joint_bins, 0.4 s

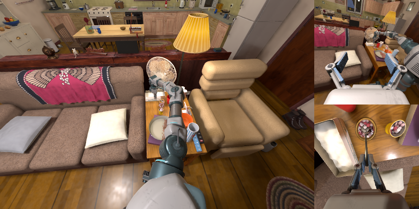R joints 109 87 -126 53 -79 76 132, 305 -783 135, -6 -1 -100, -22 98 0, 8. L joints 57 43 -8 100 -53 78 -26, 476 193 531, 6 -100 -7, -98 -7 17, 96. Torso joints 296. Base. Head -72 50. Camera 61 -76 915, 19 -61 -77, -95 -31 0

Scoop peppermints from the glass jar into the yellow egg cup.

114 97 121 101 135 142 129 0 128 128 128 129 128 128 128 255 128 128 128 128 128 128
